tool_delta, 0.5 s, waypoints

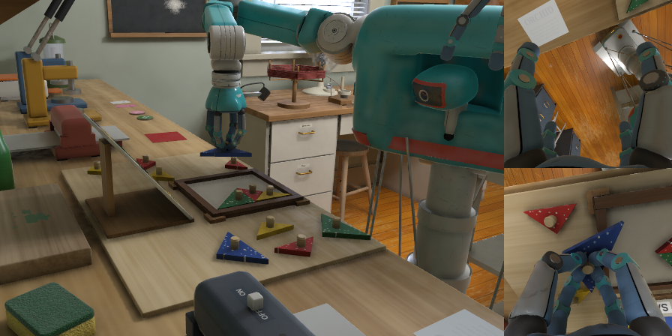R -50 287 1025, 0 100 0, -40 0 -92, 8, tips 0 -11 122, 10 0 122, 0 10 122, -11 0 122. L 319 52 620, 0 100 0, -81 0 58, 126, tips 0 73 123, 73 0 123, 0 -73 123, -73 0 123. Base. Camera 368, 1 31 95, 100 -3 0

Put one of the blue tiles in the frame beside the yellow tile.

R598549505500500539492t500511494i484500490m500484490r516500491 L500500500 B500500500
